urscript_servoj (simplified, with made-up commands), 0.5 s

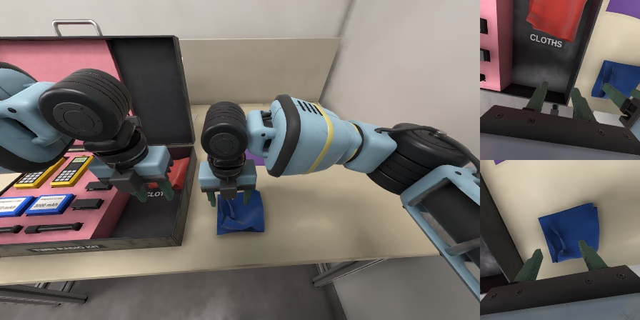R joints 118 10 -82 103 88 -98 88, 429 26 68, 0 1 -100, 7 -100 -1, 70. L joints 130 48 -85 125 101 -96 82, 411 184 119, 1 0 -100, 6 -100 1, 46. Torso joints 339. Base. Head 0 45. Camera 217 0 422, 71 0 -71, 0 -100 0
right: servoj([2.0550, 0.1787, -1.4230, 1.7891, 1.5285, -1.7040, 1.5297])
right: rq_move(92)
left: servoj([2.2726, 0.8309, -1.4815, 2.1858, 1.7553, -1.6675, 1.4292])
left: rq_move(148)
set_torso([0.339])
set_base([0.000, 0.000, 0.0000])
set_head([-0.0002, 0.7868])

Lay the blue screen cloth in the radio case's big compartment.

right: servoj([2.0708, 0.3181, -1.3831, 1.7813, 1.5525, -1.7421, 1.3945])
right: rq_move(76)
set_base([0.000, 0.000, 0.0002])
